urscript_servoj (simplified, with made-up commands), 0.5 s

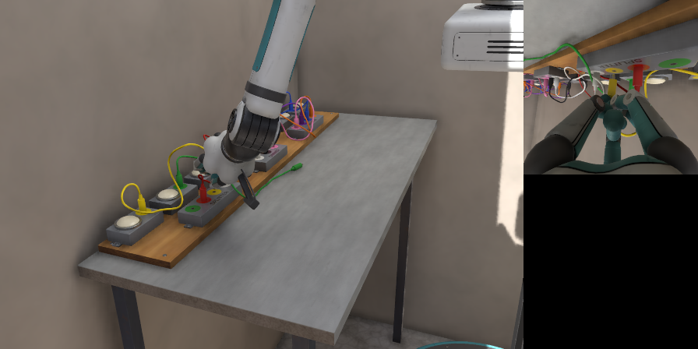R joints -47 66 91 -79 55 111, 583 262 90, 63 -50 -59, 76 24 60, 23, tips 0 23 111, -7 6 128, 2 11 143, 16 -18 82, -8 -1 144. Torso joints 884. Base. Camera 78 1074 473, 41 -83 -38, -91 -42 -5
servoj([-0.8141, 1.1514, 1.5969, -1.3711, 0.9581, 1.9388])
rq_move(219)
set_thumb([0.000, 0.023, 0.111])
set_index([-0.007, 0.006, 0.128])
set_middle([0.002, 0.011, 0.143])
set_ring([0.016, -0.018, 0.082])
set_little([-0.008, -0.001, 0.144])
set_torso([0.884])
set_base([0.000, 0.000, 0.0000])

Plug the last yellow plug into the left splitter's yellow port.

servoj([-0.8029, 1.1637, 1.5820, -1.3679, 0.9376, 1.8818])
rq_move(222)
set_thumb([0.000, 0.027, 0.106])
set_index([-0.017, 0.006, 0.118])
set_middle([-0.006, 0.001, 0.135])
set_ring([0.012, -0.017, 0.093])
set_little([0.003, 0.007, 0.135])
